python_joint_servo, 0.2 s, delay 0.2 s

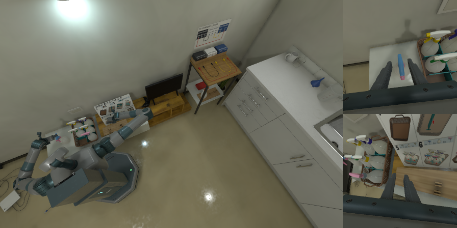R joints 49 83 -80 132 -120 32 74, 461 -308 173, 42 47 -78, -17 -80 -58, 24. L joints 42 43 -46 122 -141 87 43, 637 223 224, 56 -12 -82, -22 -97 -1, 49. Torso joints 396. Base. Camera -426 -447 1708, 32 -30 -90, -61 -79 4
right.servo_j([0.855, 1.449, -1.390, 2.302, -2.089, 0.565, 1.285])
right.gripper.move(0.024)
left.servo_j([0.741, 0.758, -0.795, 2.132, -2.454, 1.522, 0.749])
left.gripper.move(0.049)
torso.move(0.396)
base.move(0.000, 0.000, 0.000)

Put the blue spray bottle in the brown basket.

left.servo_j([0.689, 0.738, -0.821, 2.062, -2.519, 1.436, 0.723])
